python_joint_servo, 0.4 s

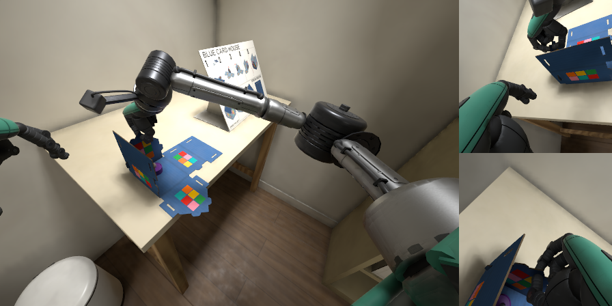R joints 94 27 -74 95 60 -73 41, 586 11 932, 0 0 -100, 90 44 0, 0, tips 18 43 103, 19 57 105, 6 45 63, -10 43 56, -22 42 51. L joints 109 73 -77 132 82 -73 38, 453 173 994, 1 1 -100, -91 40 -1, 96, tips 15 11 123, 24 -105 125, 7 -106 126, -10 -40 66, -21 -39 60. Torso joints 178. Base. Camera 174 -36 1228, 66 -35 -66, -39 -92 8
right.servo_j([1.645, 0.479, -1.300, 1.657, 1.056, -1.282, 0.707])
right.gripper.move(0.000)
right.move_thumb(0.018, 0.043, 0.103)
right.move_index(0.019, 0.057, 0.105)
right.move_middle(0.006, 0.045, 0.063)
right.move_ring(-0.010, 0.043, 0.056)
right.move_little(-0.022, 0.042, 0.051)
left.servo_j([1.897, 1.272, -1.345, 2.302, 1.424, -1.276, 0.657])
left.gripper.move(0.096)
left.move_thumb(0.015, 0.011, 0.123)
left.move_index(0.024, -0.105, 0.125)
left.move_middle(0.007, -0.106, 0.126)
left.move_ring(-0.010, -0.040, 0.066)
left.move_little(-0.021, -0.039, 0.060)
torso.move(0.178)
base.move(0.000, 0.000, 0.000)

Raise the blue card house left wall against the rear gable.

right.servo_j([1.703, 0.468, -1.247, 1.634, 1.123, -1.352, 0.666])
right.gripper.move(0.003)
right.move_thumb(0.018, 0.033, 0.104)
right.move_index(0.018, 0.064, 0.106)
right.move_middle(0.006, 0.045, 0.065)
right.move_ring(-0.010, 0.042, 0.057)
right.move_little(-0.021, 0.041, 0.051)
left.servo_j([1.956, 1.136, -1.344, 2.249, 1.367, -1.407, 0.877])
left.gripper.move(0.065)
left.move_thumb(0.015, -0.009, 0.124)
left.move_index(0.024, -0.083, 0.126)
left.move_middle(0.006, -0.086, 0.125)
left.move_little(-0.021, -0.039, 0.059)
torso.move(0.179)
